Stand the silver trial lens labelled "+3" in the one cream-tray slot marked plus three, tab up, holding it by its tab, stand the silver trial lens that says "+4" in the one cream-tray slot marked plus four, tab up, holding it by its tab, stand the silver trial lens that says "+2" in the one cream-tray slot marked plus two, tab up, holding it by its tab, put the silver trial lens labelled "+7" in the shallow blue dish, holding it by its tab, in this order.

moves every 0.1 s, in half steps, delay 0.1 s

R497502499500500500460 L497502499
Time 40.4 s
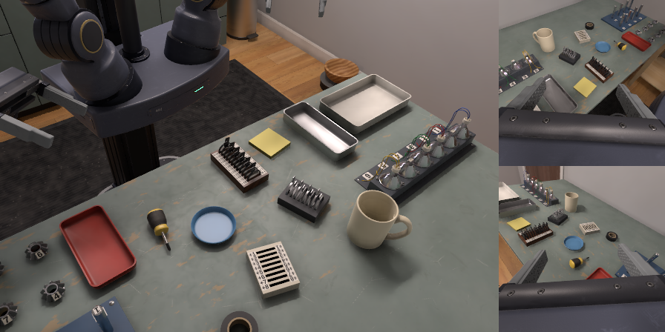C546 R428608373590538481491475404110e385528434 L527598467492554416401502512110e472530552

R504506502503498501460
R515510504506498505460 L497500499
R532516507511496509500 L496500501
R547520512516494513460
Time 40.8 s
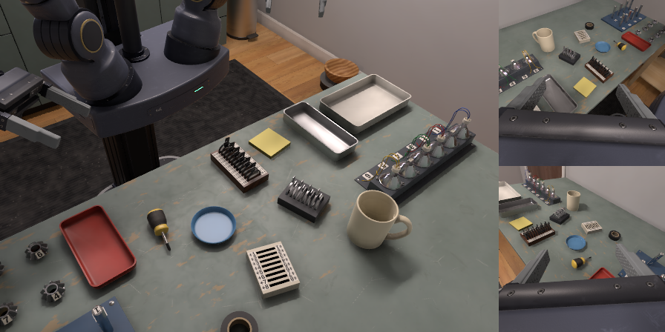C546 R430609374590541484492478403096e385528434 L527598467491554416401502512110e472530552

R561526514522492514460
R574530517526492516460
R582532517527494518460
R584532518524496518470
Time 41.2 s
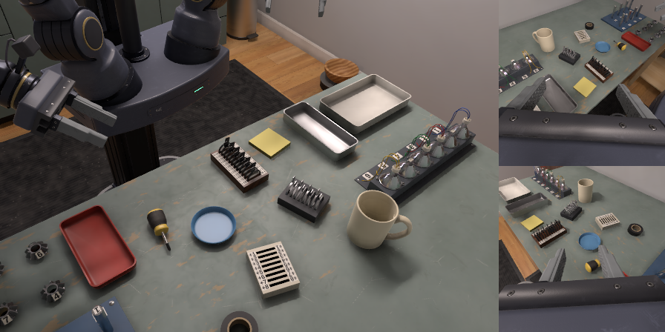C546 R442614376586551494499491400050e384529433 L527598467491554416401502512110e472530552

R587532518523500516500 L497502499
R589532517522502514500
R592534518519506514500
R593534516517508510500
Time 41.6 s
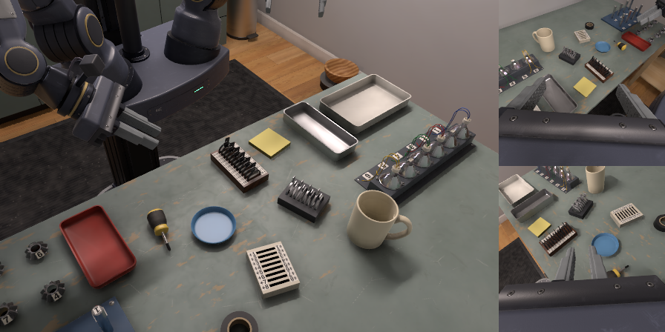C546 R464621380579561506500510401020e383531424 L527598467491554416401502511110e472530552

R598532516514512507500
R597532514512516507500
R594532514508522504500
R593532509504526502500
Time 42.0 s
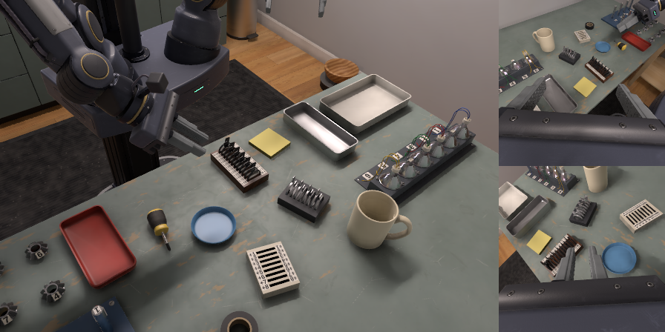C546 R484627383575565505490520403020e388536410 L527598467492554416401502511110e472530552

R589530507502528499500
R589530507498530497500
R585532508498532497500e551572412
R584532506498534497500
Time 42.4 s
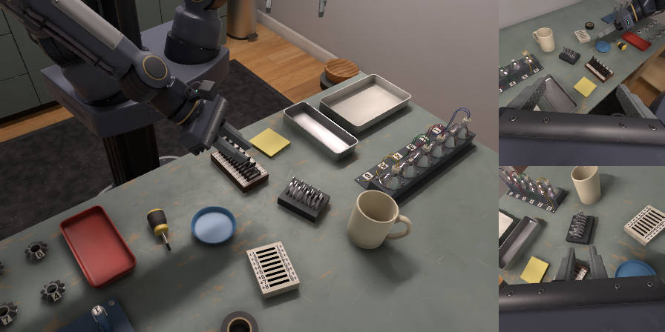C546 R504633385575565491471520407020e397544395 L527598467492554416401502511110e472530552

R586530509498534497500
R582530507496532498500
R570536503496526498500
R552542501499518498500
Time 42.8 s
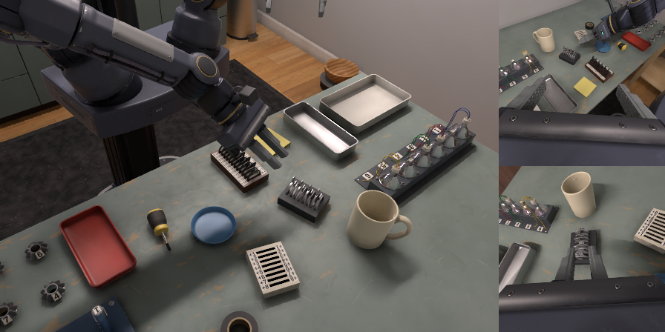C546 R520638386573564475453520414020e413559382 L527598467492554416401502511110e471530552

R532544498500512500500
R517540496
R507532496
R501520497
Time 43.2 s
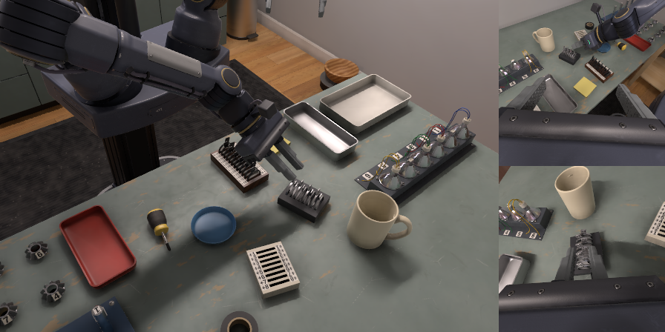C546 R529647386570563467445520419020e425568378 L527598467492554416401502511110e471530552

R499510498
R497504499
hold
hold
hold
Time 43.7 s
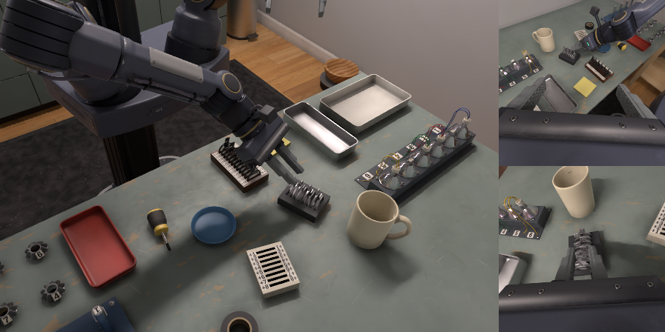C546 R529648385570563467445520419020e426571377 L527598467491554416401502512110e471530552

hold
hold
R494502499
R493502500
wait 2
R497502499
R500506500
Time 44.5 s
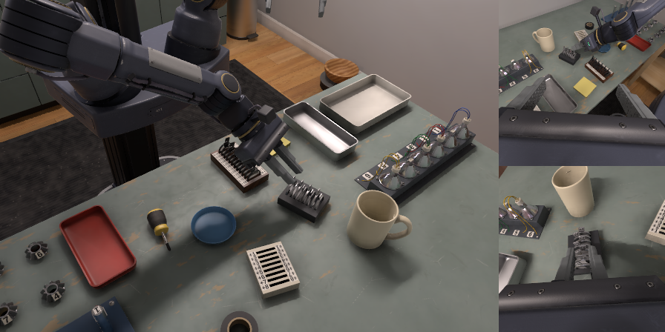C546 R529648385570563467445520419020e425571377 L527598467491554416401502512110e471530552

R504512499
R506518498
R505522497
R501518497
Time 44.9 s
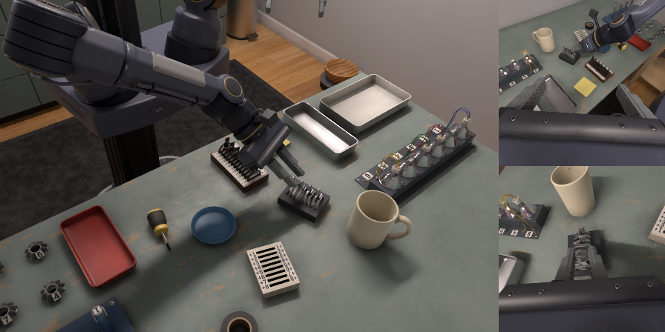C546 R530651385570563467445520419020e427572377 L527598467491554416401502512110e471530552

R499514498
R499506498499500498500
hold
hold
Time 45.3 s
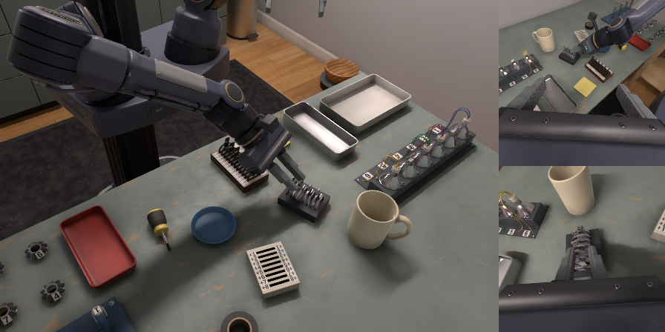C546 R531653385571563467445520419020e428575376 L527598467491554416401502512110e471530552

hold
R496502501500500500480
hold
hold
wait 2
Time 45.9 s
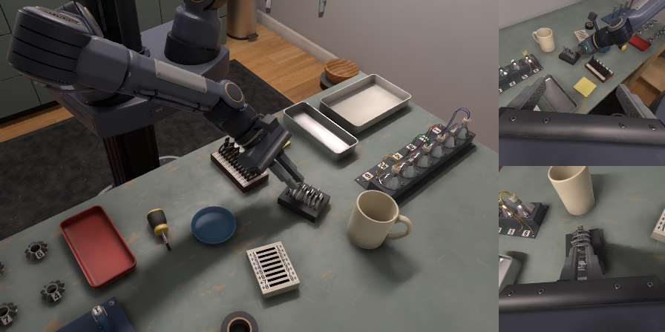C546 R530653385571563467445520419011e428575376 L527598467491554416401502512110e471530552

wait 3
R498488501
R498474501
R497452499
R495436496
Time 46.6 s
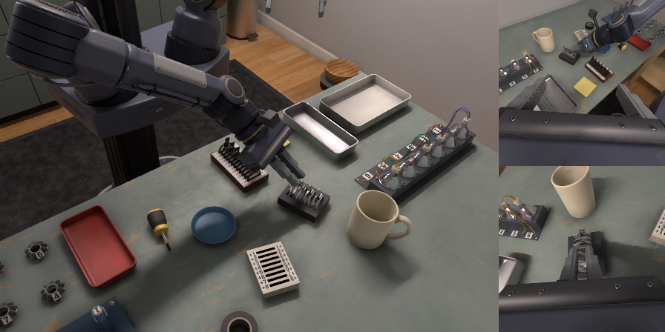C546 R531650385571563467445520419011e427573377 L527598467491554416401502512110e471530552

R490430482498508501500
R485438464498516504500
R477468438496526508500
R468498418494534509500
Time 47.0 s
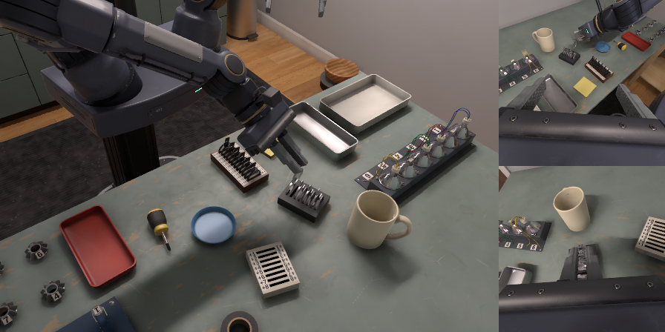C546 R529637381568563463440518422011e424562382 L527598467491554416401502512110e471530552

R464514408491540508500
R463518407491542508500
R465516410492540510500
R465518413492540510500
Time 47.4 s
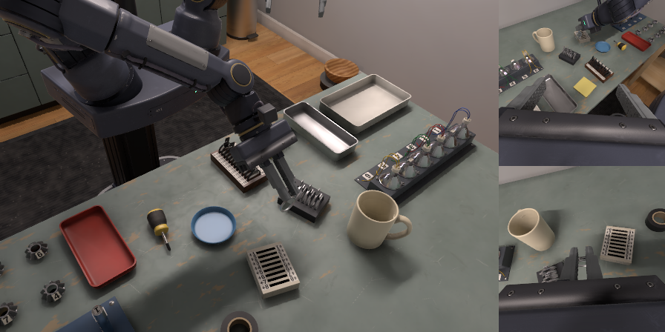C546 R523638364552565444421510439011e425561384 L527598467491554416401502512110e471530552

R465522417492538510500
R468526428493532507500
R477532448495522506500
R485534471497514502500
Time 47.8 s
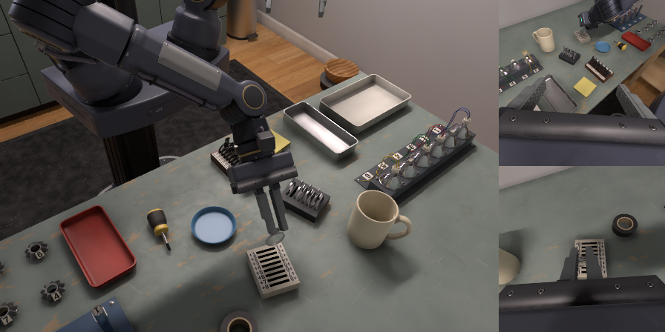C546 R516643345529565429407502464011e430564383 L527598467491554416401502511110e471530552

R492528488498506501500
R495518496
R497508499
hold
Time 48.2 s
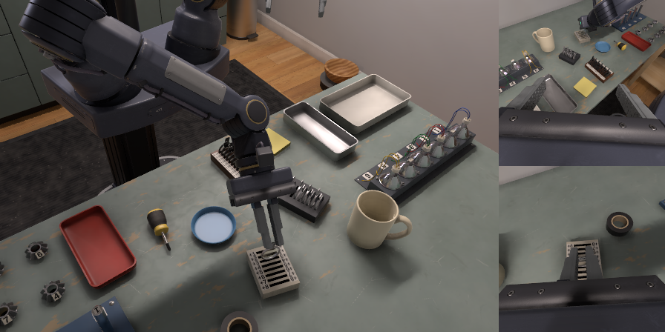C546 R515647343525564428405500467011e433568382 L527598467491554416401502511110e471530552

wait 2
R496504501
R497504502
R497506502
R497506502
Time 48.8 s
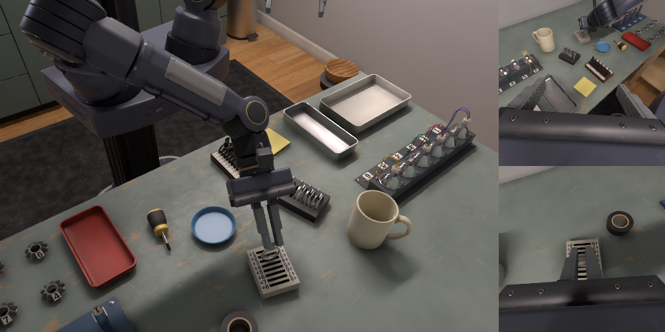C546 R515648343525564428406500467011e433568381 L527598467491554416401502512110e471530552

R496506501
R497506499
R497506499
R497508499
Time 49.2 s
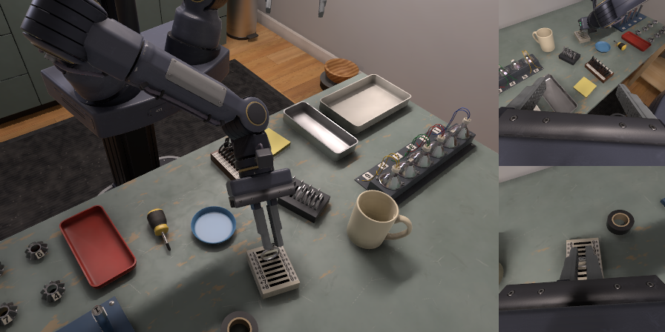C546 R515649343525564428406500467011e433569381 L527598467491554416401502512110e471530552

R497508499
R497510499
R497512499
R496514501
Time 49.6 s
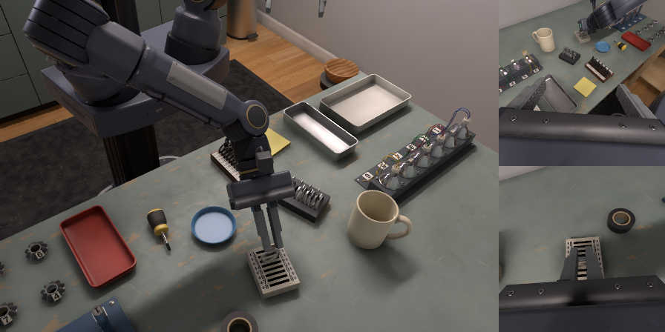C546 R515650343525564428406500467011e434570381 L527598467491554416401502512110e471530552

R496512501
R497510499
R497508499
hold
